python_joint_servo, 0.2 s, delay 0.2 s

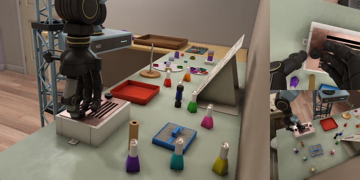R joints 10 45 -52 111 48 49 164, 461 -463 100, 0 0 -100, -30 95 0, 35, tips 0 -31 176, 30 28 178, 0 28 178, -30 28 178. Torso joints 483. Camera 921 -913 407, -49 79 -36, 84 54 6
arm.servo_j([0.177, 0.779, -0.909, 1.942, 0.836, 0.848, 2.864])
arm.gripper.move(0.035)
arm.move_thumb(0.000, -0.031, 0.176)
arm.move_index(0.030, 0.028, 0.178)
arm.move_middle(0.000, 0.028, 0.178)
arm.move_ring(-0.030, 0.028, 0.178)
torso.move(0.483)

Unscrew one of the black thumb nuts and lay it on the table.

arm.servo_j([0.176, 0.798, -0.910, 1.947, 0.867, 0.838, 2.839])
arm.move_thumb(0.000, -0.030, 0.175)
torso.move(0.482)
